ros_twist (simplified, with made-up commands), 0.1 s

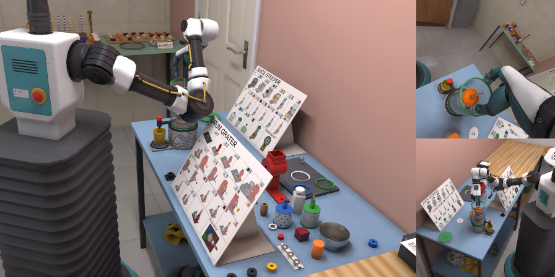R 452 -311 308, 0 0 -100, 50 87 0, 61, tips 15 9 125, 24 84 126, 7 85 125, -10 41 64, -21 39 59. Base. Camera -1059 -759 822, 87 19 -45, 24 -97 4

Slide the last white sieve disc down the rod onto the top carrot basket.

twist: {linear: {x: 0.000, y: -0.005, z: 0.020}, angular: {x: 0.00, y: 0.00, z: 0.00}}
gripper: {position: 0.061}
thumb: {thumb_x: 0.000, thumb_y: 0.000, thumb_z: 0.000}
index: {index_x: 0.000, index_y: 0.000, index_z: 0.000}
middle: {middle_x: 0.000, middle_y: 0.000, middle_z: 0.000}
ring: {ring_x: 0.000, ring_y: 0.000, ring_z: 0.000}
little: {little_x: 0.000, little_y: 0.000, little_z: 0.000}
cmd_vel: {linear: {x: 0.000, y: 0.000}, angular: {z: 0.00}}
